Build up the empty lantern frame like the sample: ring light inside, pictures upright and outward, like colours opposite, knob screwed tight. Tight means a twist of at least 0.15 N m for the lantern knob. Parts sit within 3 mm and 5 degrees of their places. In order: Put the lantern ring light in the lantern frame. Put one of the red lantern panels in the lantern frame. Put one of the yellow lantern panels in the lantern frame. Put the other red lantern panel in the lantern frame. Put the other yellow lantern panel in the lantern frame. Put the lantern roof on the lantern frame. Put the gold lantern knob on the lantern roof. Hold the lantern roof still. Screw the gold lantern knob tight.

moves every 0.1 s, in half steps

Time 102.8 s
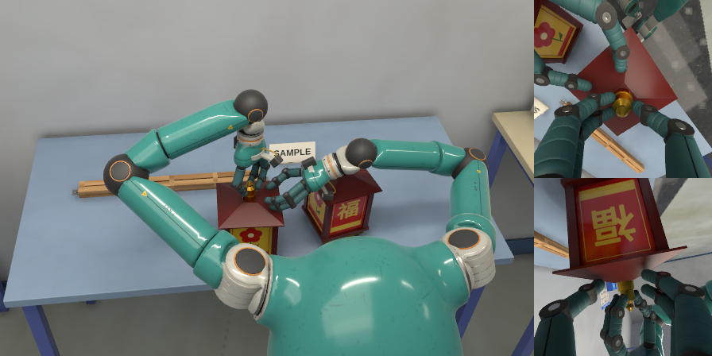C543 R517761516414549488506486401050t500466645i512533647m488533647e638751537 L502752515499600500448500415022t500520645i512481646m488483646e439721487

L500500500500396500500e498482488
L501502502500386500500m500497500
L501500502502384499500m500497500
L500500500500386500500t500501500i500499500e498482488
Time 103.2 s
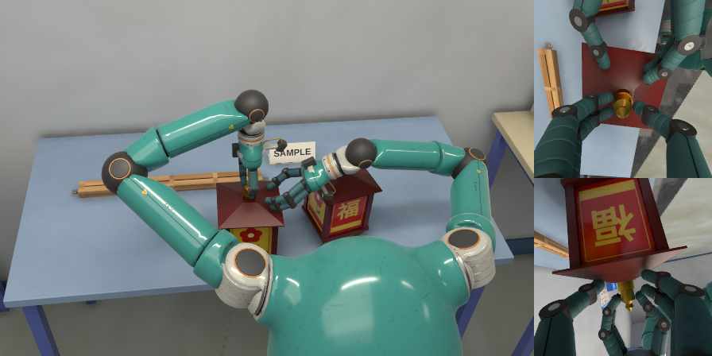C543 R517761516414549487506486401050t500466645i512533647m488533647e638751537 L502752515499600500528501404027t500522645i512479646m488479646e439717485

L500500500500386500500
L501500502500386500500m500499500
L501502502502386499500e501484489
L500502503502384499500
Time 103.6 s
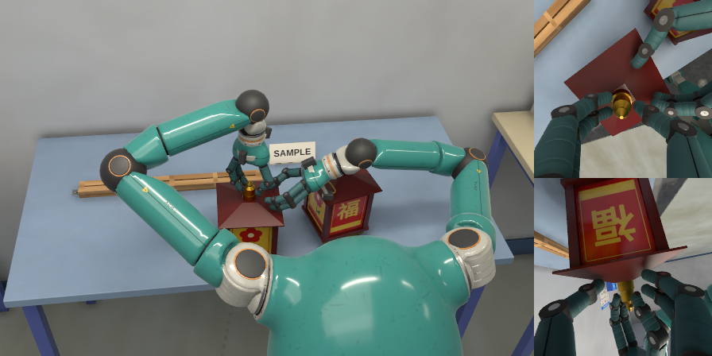C543 R517761516414549487506486401050t500466645i512533647m488533647e638751537 L502752515499600500591501458028t500523645i512478646m488478646e439714483

L498500501500384500500
Rt500499501 L500500503499386498500e501486492
L498500504500386500500
L497500503500384500500
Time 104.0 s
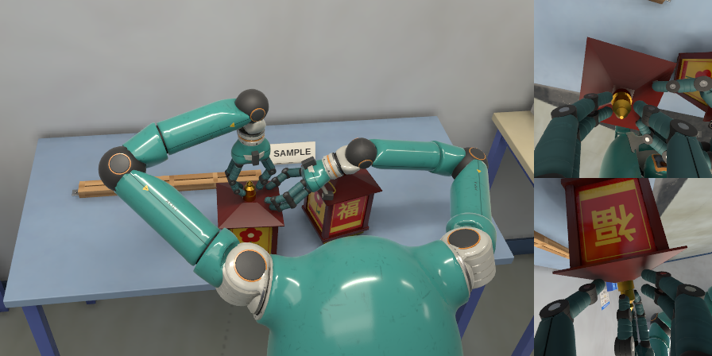C543 R517761516414549488506486401050t500466646i512533647m488533647e638751537 L502752516499600500592501540028t500523645i512478646m488478646e439711481

L498500501500384500500e501484489
L498500501500386500500
L498500501500386500500
L497502503500386500500
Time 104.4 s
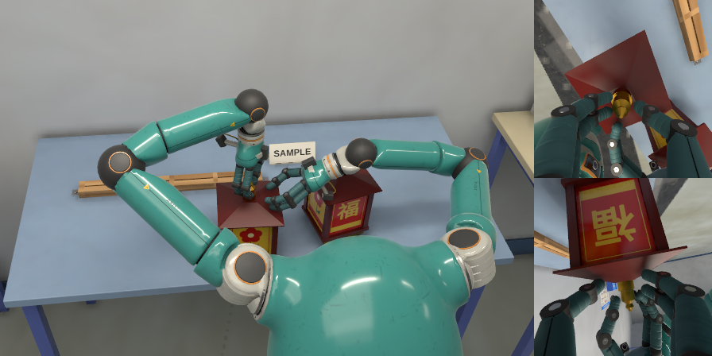C543 R517761516414549488506486401050t500466646i512533647m488533647e638751537 L502752516500600500530500595028t500523645i512478646m488478646e439708479

L497500503500386500500e501486489
L498500501500384500500
L497500500500384500500
L497500500500386500500
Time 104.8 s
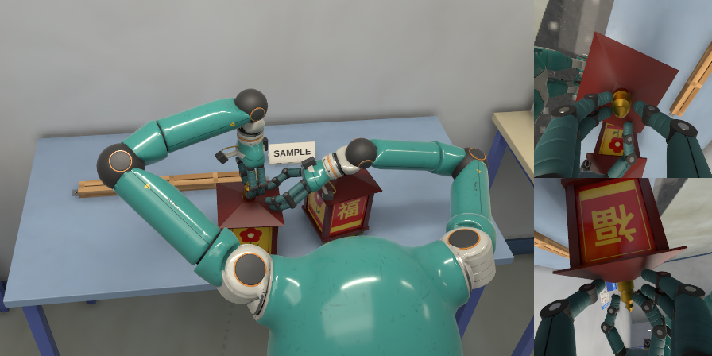C543 R517761516414549488506486401050t500466646i512533647m488533647e638751537 L502752516500600500448500585028t500523645i512478646m488478646e440706478

L497500500500386500500e501486489
L497500500500386500500
L499500498500388500500
L500502500500406500500
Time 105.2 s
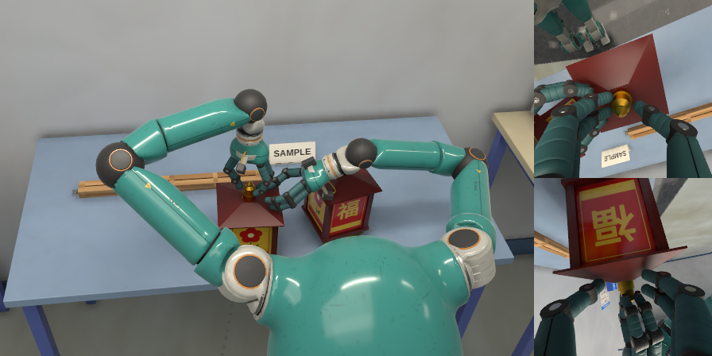C543 R517761516414549488506486401050t500466646i512533647m488533647e638751537 L502752516500600500402500520028t500523645i512478646m488478646e440703476

Rt500498501 L500500500500432500500e502490493
Rt500498500 L498500501500462500500
Ri500499499 L498500501
hold
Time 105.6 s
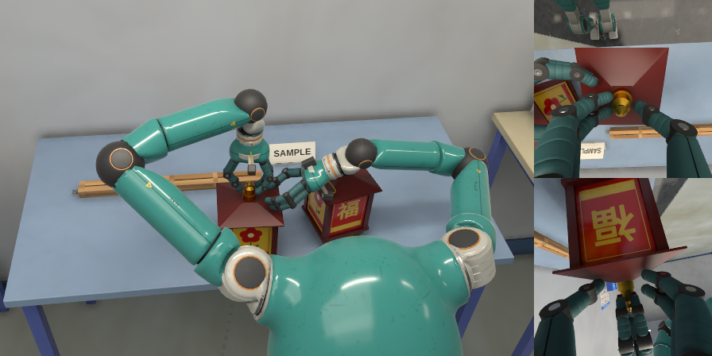C543 R517761516414549488506486401050t500466645i512533646m488533647e638751537 L502752516499600500400500496028t500523645i512478646m488478646e440702475

hold
Ri500500501 L500500500499506498500t500497500i500504500m500504500
Ri500501501 L500500500499516498500t500496500i500505500
L498500501500534500500m500504500
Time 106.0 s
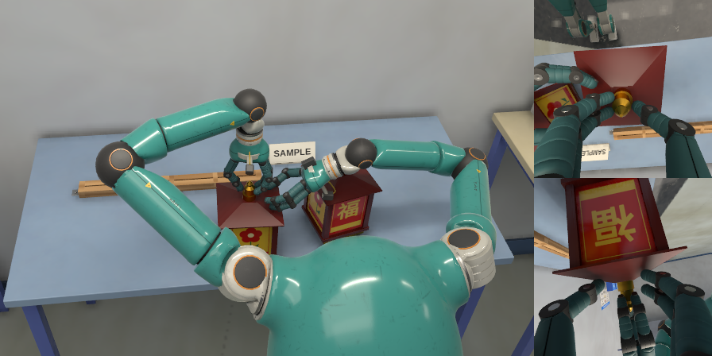C543 R517761516414549487506486401050t500466645i512532646m488533647e638751537 L502752516500600500400500505023t500520645i512481647m488481646e440702475

L498502501500554500500t500496500i500505500m500504500
L498502501500582500500t500496500i500500499m500504500
Rt500498501 L500500503500606500500t500499500i500500499m500499500e499506506
Ri500502500 L500500503500616500500t500492497i500508497m500506498
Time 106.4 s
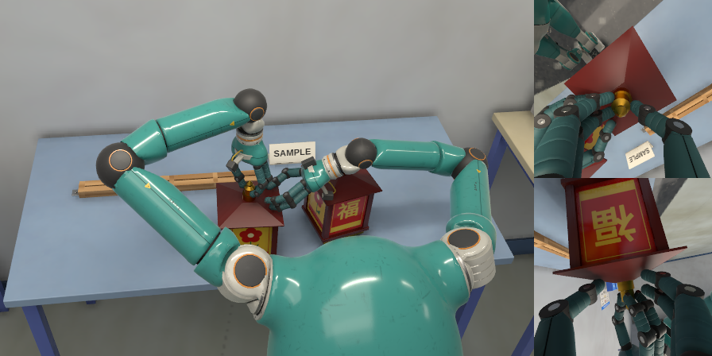C543 R517761516414549487506486401050t500466645i512532647m488533647e638751537 L502752516500600500423500564020t500518645i512480646m488482647e440704476

L501500502500618500500t500483492i500517494m500514494
L501502502500618500500t500476488i500522492m500521492
Ri500500501 L501500502502620499500m500519492e498510507
Ri500499500 L500500500502620499500m500519492
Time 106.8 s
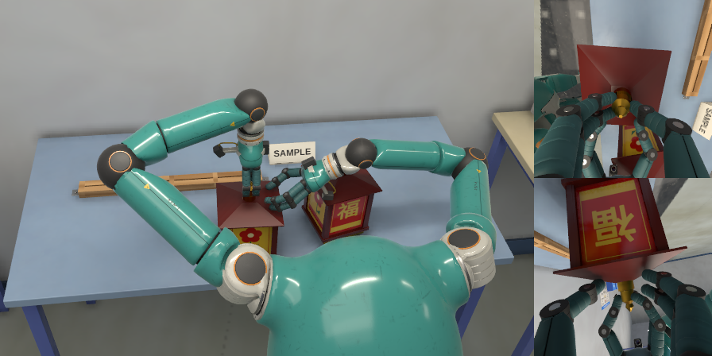C543 R517761516414549488506486401050t500466646i512534647m488533647e638751537 L502752516500600500501500600016t500516644i512483646m488484646e439707478

L500500500500618500500
L500500500500618500500e499512508
L500500500500618500500
L500500500500618500500e499508506
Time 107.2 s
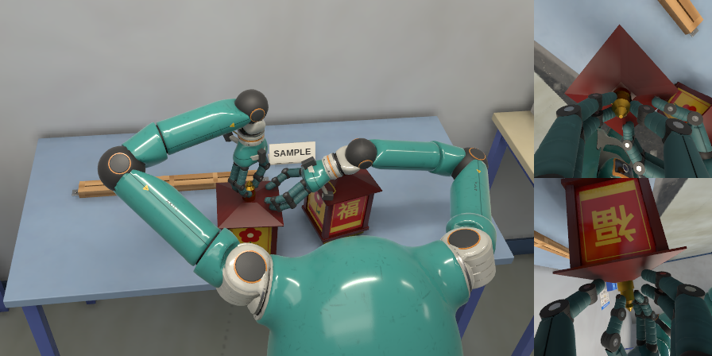C543 R517761516414549488506486401050t500466646i512533647m488533647e638751537 L502753516500600500577500564015t500516644i512484646m488484646e439710480

L500500500500618500500
L500500500500620500500
L500500500500616500500
L498500501500594500500e499508506
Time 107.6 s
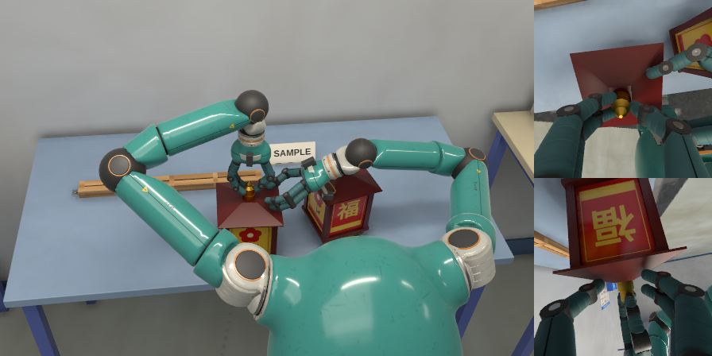C543 R517761516414549488506486401050t500466646i512533647m488533647e638751537 L502753515500600500599500484015t500516644i512484646m488484646e439713482

L498500501500574500500
L498500501500564500500
L500500503500562500500
L500498503500560500500
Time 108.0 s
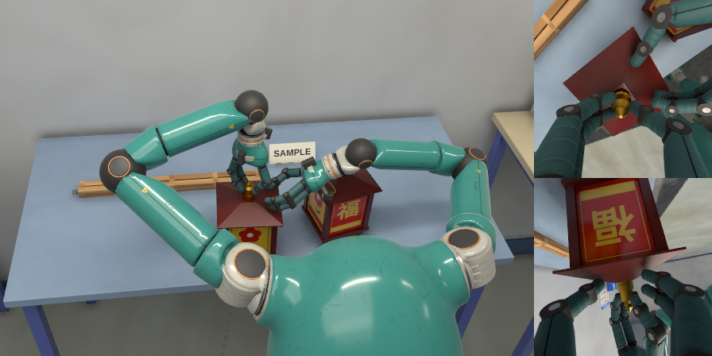C543 R517761516414549488506486401050t500466646i512533647m488533647e638751537 L502753515499600500580500440015t500516644i512484646m488484646e439714483

L501500502500560500500e500504503
L501500502500560500500
L501498502500560500500
L500498503500562500500
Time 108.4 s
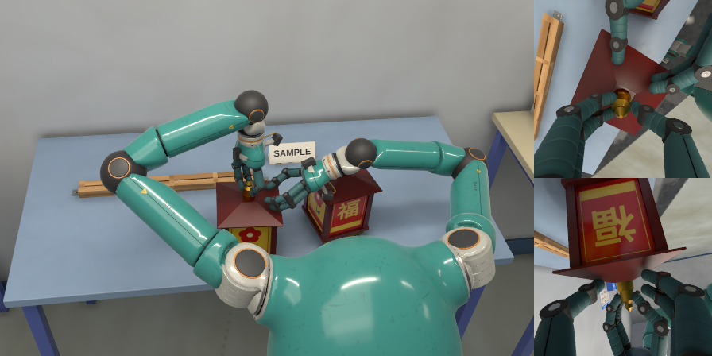C543 R517761516414549488506486401050t500466646i512533647m488533647e638751537 L502753515499600500546500411015t500516644i512484646m488484646e439716484

L501498502502562499500
Rt500499500 L501500502500560500500e500504503
L501500502500560500500
L501498502500562500500
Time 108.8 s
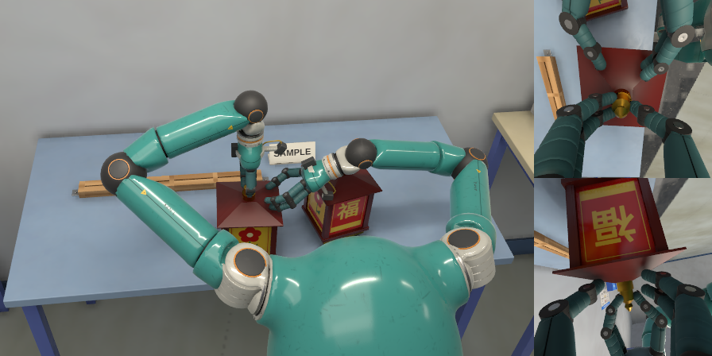C543 R517761516414549488506486401050t500466645i512533647m488533647e638751537 L502753515499600500503500400015t500516644i512484646m488484646e438718485

L501498502500562500500
L501498502500562500500
L501498502500560500500e501504504
L501498502500560500500
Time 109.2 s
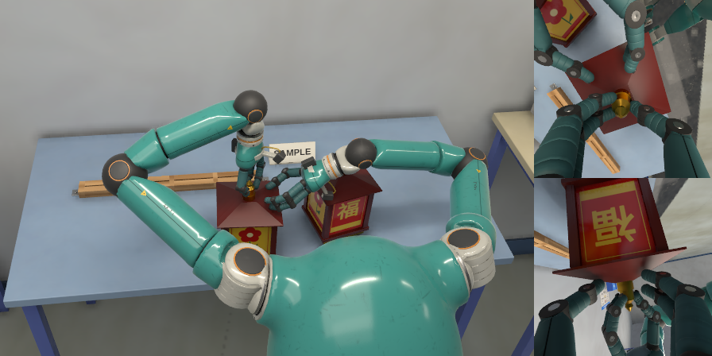C543 R517761516414549488506486401050t500466645i512533647m488533647e638751537 L501753515499600500459500409015t500516644i512484646m488484646e438720486

L501498502500562500500
L501500502499562498500
L501498502499556498500
L501498502500536500500
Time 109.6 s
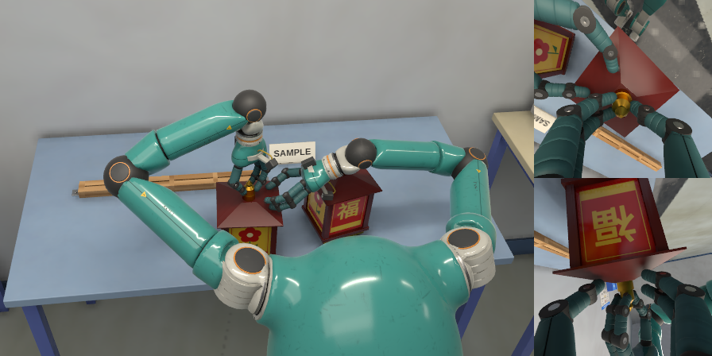C543 R516761516414549488506486401050t500466645i512533647m488533647e638751537 L501753515499600500425499433015t500516644i512484646m488485646e439722488

hold
Rt500499501
hold
Lt500482492i500514495m500514494
L501498502502494499500t500494498i500505499m500505499e497492493
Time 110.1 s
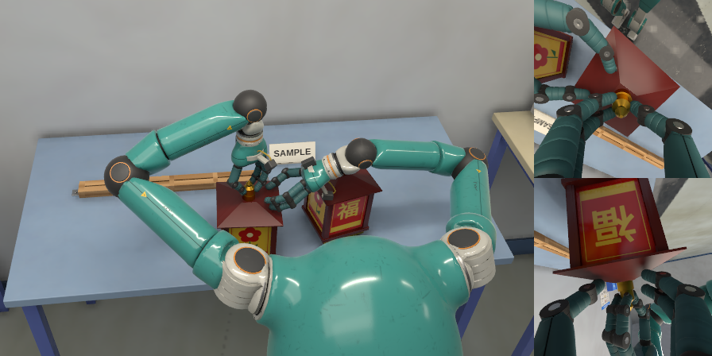C543 R517761516414549488506486401050t500466646i512533647m488533647e638751537 L501753515499600500424499435016t500517644i512484646m488485646e439723488

R499514498497498497500 L501498502502486499500t500501500i500499500m500499500
L501498502500466500500t500502500i500498500m500498500
R499516498 L500500500500444500500t500502500i500497500m500497500
L500500500500426500500t500502500i500497500m500497500
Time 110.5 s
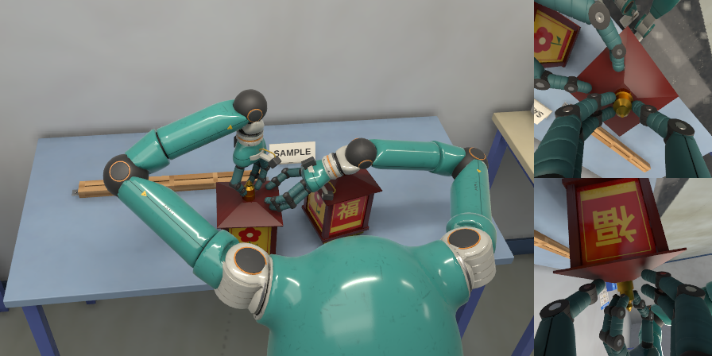C543 R517761516414549488507487401050t500466646i512533647m488533647e638751537 L501752516499600500441500419021t500520645i512482646m488482646e439721487

L500502500499418498500e501486492
L501500502499414498500
L498500501500414500500
L498500501500414500500t500501500i500499500m500498500e500484490
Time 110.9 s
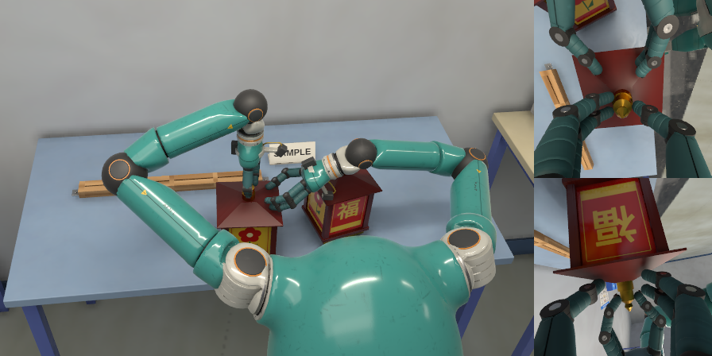C543 R517761516414549488507487401050t500466646i512533646m488533647e638751537 L502752516500600500500500400025t500521645i512479646m488480646e438718485

Rt500498500 L500502500500414500500
L500500500500424500500t500501500i500498500
L500500500500438500500t500501500m500499500
L500500503500462500500t500501500m500499500
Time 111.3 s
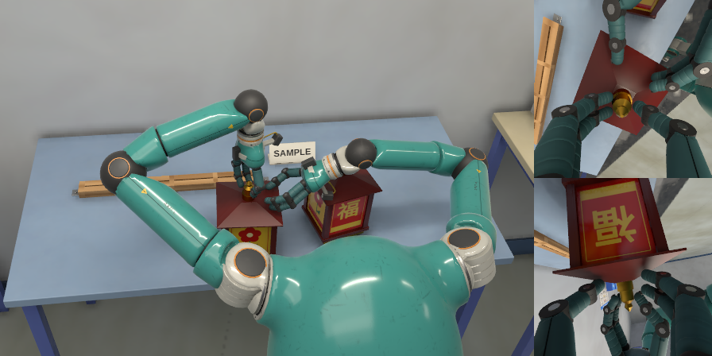C543 R517761516414549488507487401050t500466645i512533646m488533647e638751537 L502752515499600500553500415027t500522645i512478646m488478646e438716484

hold
hold
hold
Ri500501501 Lt500496500i500505500m500505500
Rt500499501
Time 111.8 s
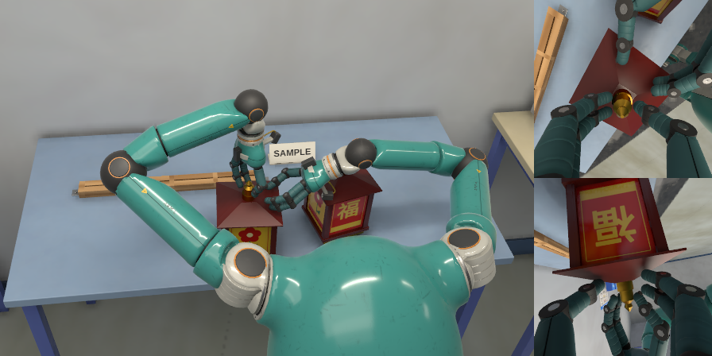C543 R517761516414549487507487401050t500466645i512533646m488533647e638751537 L502752516499600500558501419027t500522645i512478646m488478647e439716484

Lm500505500
Lt500501500i500505500m500505500
Li500505500m500505500
Li500505500m500500499
Lt500496499i500503499m500504499
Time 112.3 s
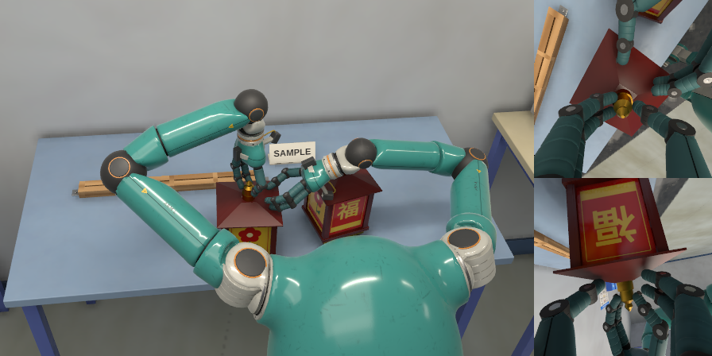C543 R517761516414549487507487401050t500466646i512533647m488533647e638751537 L502752516499600500558501418021t500522645i512485647m488483647e439716484

Lt500486495i500510496m500511496
Lt500481493i500514494m500515495
Lm500515494
Rt500498501i500501500 Lt500483493m500515494
hold
L499500498500504500500
L499500498500512500500
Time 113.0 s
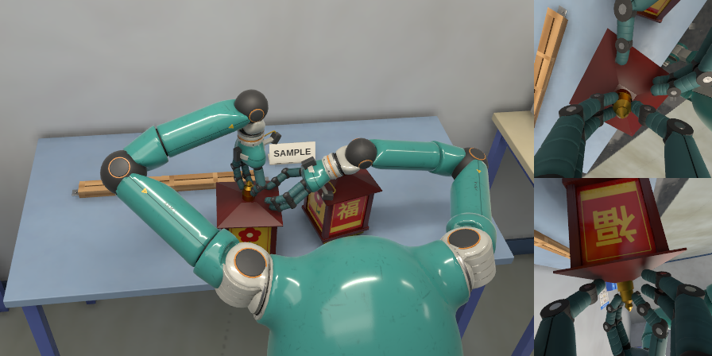C543 R517761516414549488507487401050t500466646i512533647m488533647e638751537 L502752516499600500556501417016t500518645i512486646m488484646e439716484

L498500501500522500500
L498500501499530498500t500481492i500515493m500517493e499500498
Rt500497500 L497500500499540498500t500478490i500517492m500519492
L497500500500550500500t500476489i500519492m500521491
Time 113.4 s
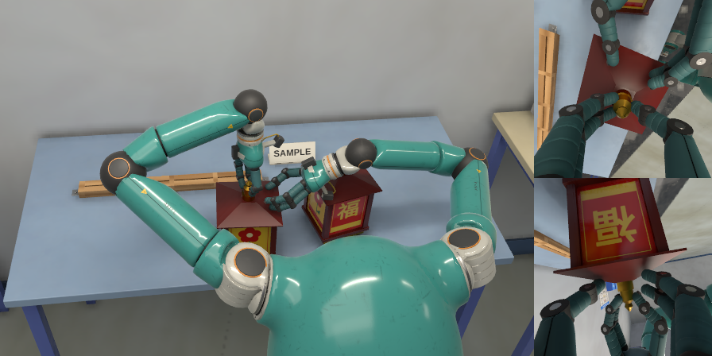C543 R517761516414549488507487401050t500466646i512533647m488533647e638751537 L502752516500600500534500406016t500518645i512486646m488485646e438716484

L497500500500556500500
L497500500500558500500
L498500501500550500500
L498500501500534500500e500500500
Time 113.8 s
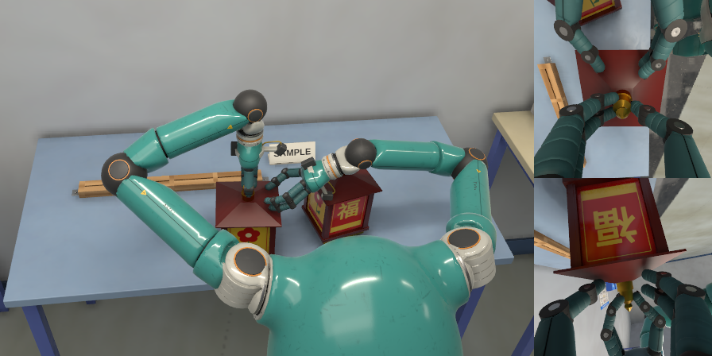C543 R516761516414549487507487401050t500466645i512534647m488533647e638751537 L501753515500600500497500400015t500518645i512486646m488485646e438719486

R498500501500500500500i500499500 L498500501500500500500
hold
hold
Rt500501500
hold
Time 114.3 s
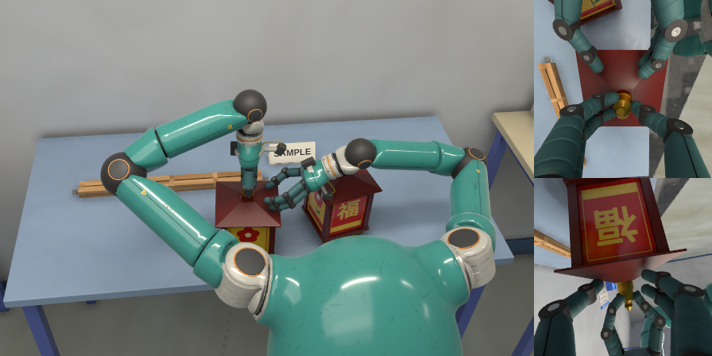C543 R516761516413549488507487401051t500465646i512533647m488533647e638751537 L501752516500600500500500400015t500518645i512487646m488485646e438718485

Lt500478489i500517492m500520491
Lt500489496i500508497m500510497
Rt500501500 Lt500501500i500500501m500500501
R503496500 L500498500t500501500i500498500m500498500
R506486501 Lt500502500i500497500m500497500
R517474502t500501500 L500492500t500503499i500496499m500497499
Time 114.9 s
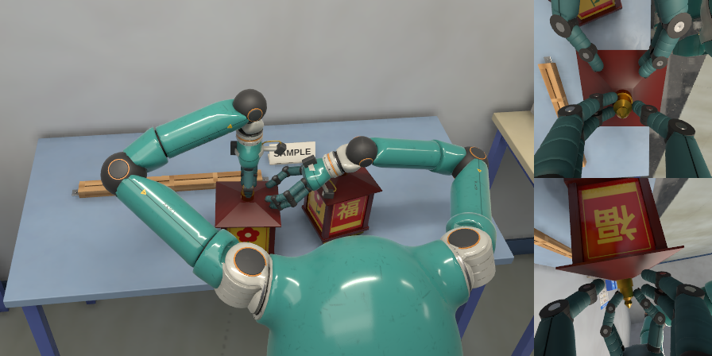C543 R517759516414549487507487401051t500466646i512533647m488533647e638750537 L501752516500600500500500400021t500521645i512484646m488482647e438718485

R529468505 L500480500t500509500i500488500m500490500
R553468509 L502464499t500512500i500486500m500487500
R580470513 L502448499t500508501m500490500e513468497
R590474513 L499446483e506466485
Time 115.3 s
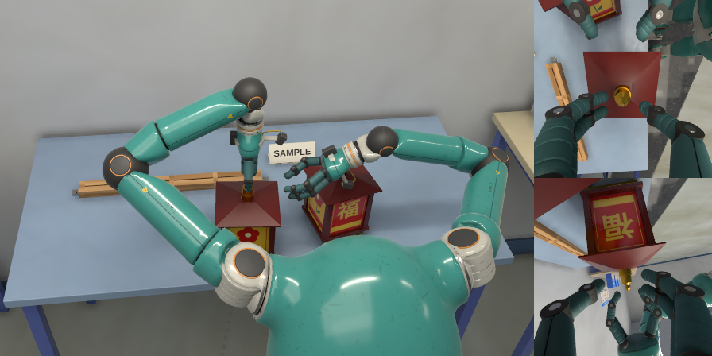C543 R530752518413549488507487401050t500466646i512533647m488533647e649747534 L501743515500600500500500400044t500531645i512471646m488471647e440714485

R586476511 L495460458e496476475
R566482506 L492472439
R542488505 L490476431
R521494504 L492482439
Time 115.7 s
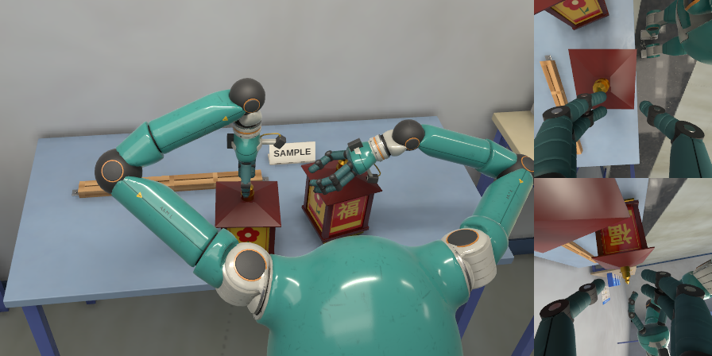C543 R543749520413549488507487401050t500466646i512533647m488533647e663745526 L500737502500600501500501400045t500532646i512469646m488470647e438710479

L496488460
L499494480
L499498493
R500500500
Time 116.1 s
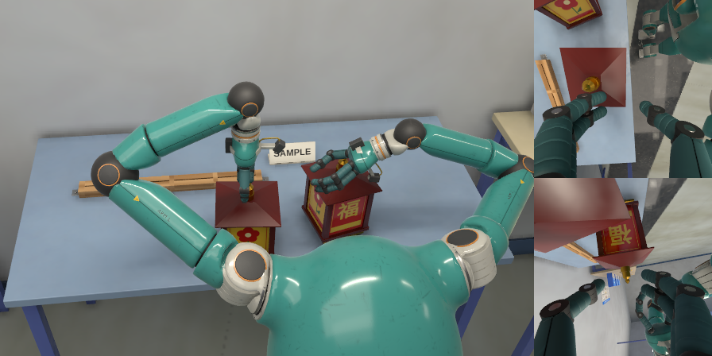C543 R543749520414549488507487401050t500466646i512533647m488533647e664745526 L500736498500600500500500400045t500532646i512469646m488470647e437709476

hold
hold
hold
hold
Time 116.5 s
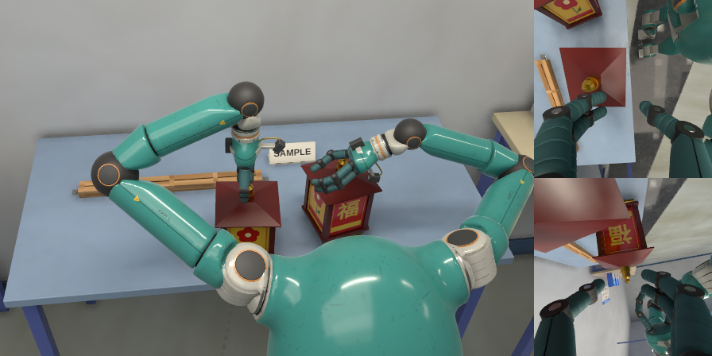C543 R543749520414549488507487401050t500466646i512533647m488533647e664745526 L500736498500600500500500400045t500532646i512469646m488470647e437709476

hold
L502500499
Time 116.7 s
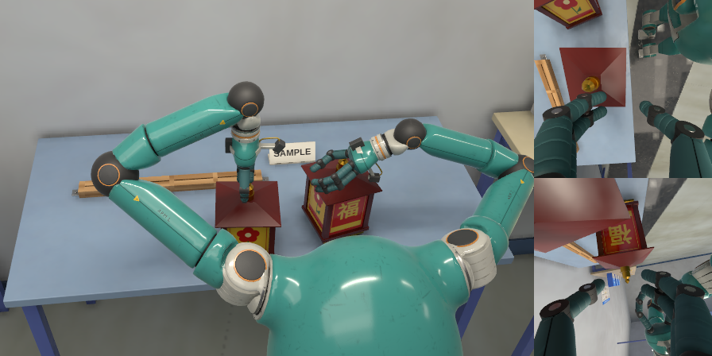C543 R543749520414549488507487401050t500466646i512533647m488533647e664745526 L500736498500600500500500400045t500532646i512469646m488470647e437709476

hold
hold
hold
hold
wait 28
done
